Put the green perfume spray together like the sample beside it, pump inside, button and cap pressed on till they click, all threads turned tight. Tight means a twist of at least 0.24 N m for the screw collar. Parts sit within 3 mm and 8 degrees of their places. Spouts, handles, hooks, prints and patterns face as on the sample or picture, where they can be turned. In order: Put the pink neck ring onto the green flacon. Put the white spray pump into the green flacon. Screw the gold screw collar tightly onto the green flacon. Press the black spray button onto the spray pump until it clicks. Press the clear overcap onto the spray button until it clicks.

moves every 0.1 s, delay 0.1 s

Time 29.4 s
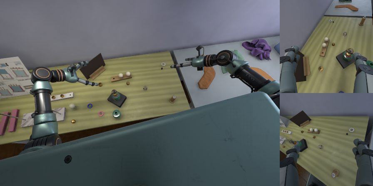C566 R563647364440568542577535554126t500425646i512574647m488574647e625589266 L427652349561563548547521414126t500575645i512426647m488426647e415620245

R500499498 L500499499
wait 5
R499498499
hold
hold
L499501497t500499500i500501500m500501500
L499509492500500501500t500491500i500509500m500509500
L500518487499500502500t500488500i500512500m500512500
R500499498 L500527481497499506500t500489500i500511500m500511500
L501532477495497511500t500492500i500511500m500511500
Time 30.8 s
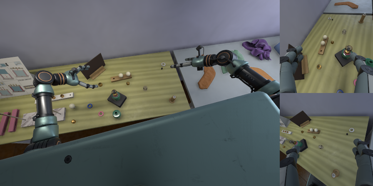C566 R563647364440568542577535554126t500425646i512574647m488574647e625589266 L427657346560565548547521414112t500565646i512436647m488436647e416621243

L501533476494496514500t500493500i500511500m500511500
L501531478493495515500t500494500i500511500m500511500
L502530480493495516500t500494500i500511500m500511500
L502529481493495516500t500494499i500511496m500511496
L501529480491496515500t500493499i500511492m500511492
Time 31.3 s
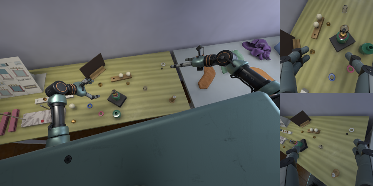C566 R563647364440568542577535554126t500425646i512574647m488574647e625589266 L427676335536583543548523415085t500555646i512452647m488452647e426626233

L500530480490497514500t500492500i500513486m500513486
L500532479488499513500t500491496i500505493m500505493
L501534477486500511500t500491493i500504493m500504493
L500534477485502509500t500491490i500502495m500502495
L500536476485504508500
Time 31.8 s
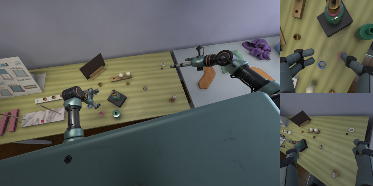C566 R563647364440568542577535554126t500425646i512574647m488574647e625589266 L427694323513596523545515412058t500541641i512466634m488466634e438628232

L500534478487504507500t500496494i500501498m500501498
L500533478489504507500t500497496
L500529480492503506500t500497495
L500523483494502504500t500497501i500503499m500503499
L500518486497501503500t500501501i500499500m500499500
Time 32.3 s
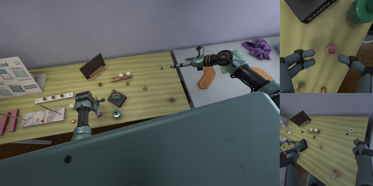C566 R563647364440568542577535554126t500425646i512574647m488574647e625589266 L427713310501600501538501407048t500534631i512469630m488469630e443627237

L499513489499500501500t500499500i500501500m500501500
L499506493t500499497i500499501m500499501
Li500499500m500499500
hold
hold
hold
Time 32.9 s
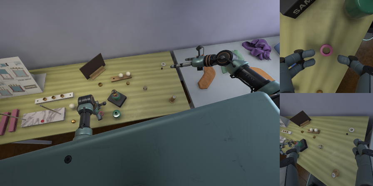C566 R563647364440568542577535554126t500425646i512574647m488574647e625589266 L427716308501600500538500407048t500533630i512468630m488468630e443627236

hold
L499499499
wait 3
L499500499
L499502498
L499504498
L499505499
L499505499
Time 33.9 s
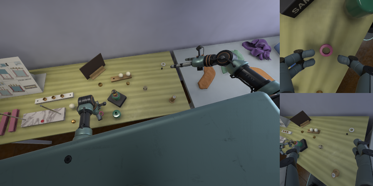C566 R563647364440568542577535554126t500425646i512574647m488574647e625589266 L427718308501600500538500407048t500533630i512468630m488468630e443627236

L500504498
L500504498
L500505499
L499505499
L499504499
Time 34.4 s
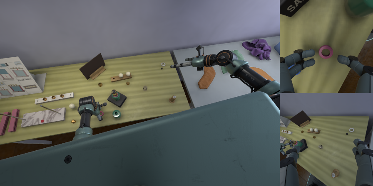C566 R563647364440568542577535554126t500425646i512574647m488574647e625589266 L427721307501600500538500407048t500533630i512468630m488468630e442627238

L499504499500500501500
L499504499
L500505499
L500505499
L499505499
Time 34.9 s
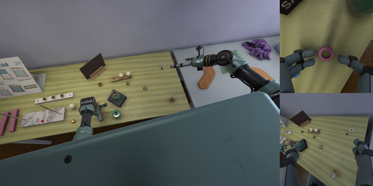C566 R563647364440568542577535554126t500425646i512574647m488574647e625589266 L427723307500600500538500407048t500533630i512468630m488468630e442626239

L499504498
L499504498
L500505499
L500505500
L500504499
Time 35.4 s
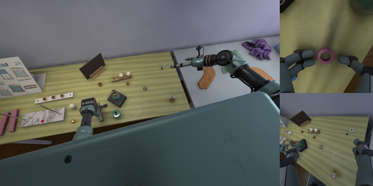C566 R563647364440568542577535554126t500425646i512574647m488574647e625589266 L427726307500600500538500407048t500533630i512468630m488468630e442626241

L499499499
Li500500501m500500501
hold
hold
hold
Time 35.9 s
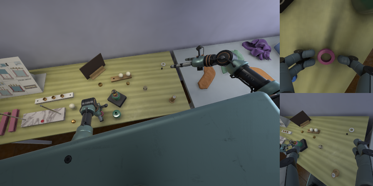C566 R563647364440568542577535554126t500425646i512574647m488574647e625589266 L427726307500600500538500407047t500533630i512468630m488468631e441626241

L500500498
Lt500497500i500503500m500503500
Lt500496500i500505500m500505500
Li500505500m500505500
Lt500494500i500505500m500505500
Li500505500m500505500
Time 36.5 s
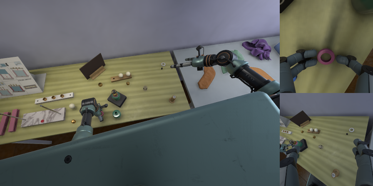C566 R563647364440568542577535554126t500425646i512574647m488574647e625589266 L427726307500600500538500407038t500528630i512473631m488473631e441626241

Li500505500m500505500
Lt500498500i500505500m500505500
Lt500502500i500501500m500501500
Lt500500499i500501499m500501499
L499501499t500498498i500502499m500501499
hold
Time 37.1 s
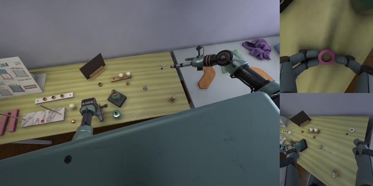C566 R563647364440568542577535554126t500425646i512574647m488574647e625589266 L427727307500600500538500407033t500527629i512476630m488477630e441626241

Lt500496499i500503500m500503500
hold
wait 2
L500494498
L500487498
L499480498501499500500
